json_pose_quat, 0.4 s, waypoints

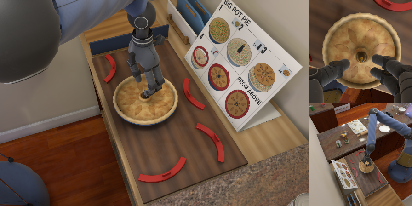R 612 -604 136, 0 0 -100, -25 -97 0, 44, tips 0 -34 176, 15 33 178, -15 33 178. Base. Camera 113 -999 819, 51 36 -78, 58 -81 0
{"arm": {"position": [0.612, -0.604, 0.136], "rotation": [0.002, 0.992, -0.127, 0.001], "gripper": 0.044, "thumb": [0.000, -0.034, 0.176], "index": [0.015, 0.033, 0.178], "middle": [-0.015, 0.033, 0.178]}, "base": [0.000, 0.000, 0.000]}

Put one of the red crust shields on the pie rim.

{"arm": {"position": [0.580, -0.643, 0.146], "rotation": [0.002, 0.989, -0.147, 0.002], "gripper": 0.029, "thumb": [0.000, -0.025, 0.176], "index": [0.015, 0.025, 0.178], "middle": [-0.015, 0.025, 0.178]}}
